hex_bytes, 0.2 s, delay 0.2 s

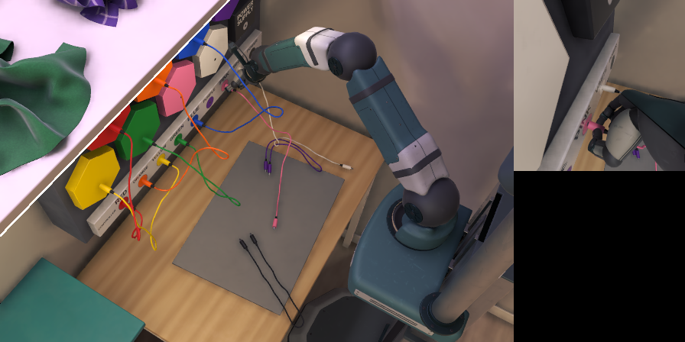R -65 1192 1086, -69 72 -9, 43 51 74, 1, tips 17 34 107, 19 55 109, 7 45 62. Base. Camera 1493, 1 83 55, 100 -1 0

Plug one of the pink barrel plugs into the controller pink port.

8037F9803800800800FFF800800800800800800800800800800800800
